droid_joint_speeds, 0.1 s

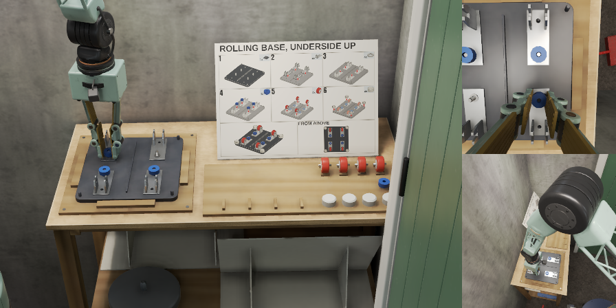R joints 20 43 119 0 19 169, 656 -231 52, 0 0 -100, 15 99 0, 24. Torso joints 145. Base. Camera -916 -568 1145, 81 1 -58, 0 -100 -2

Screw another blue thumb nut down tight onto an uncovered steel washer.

[0.00, 0.00, 0.00, 0.00, 0.00, 0.04, 0.80, 0.000, 0.000, 0.000, 0.00]
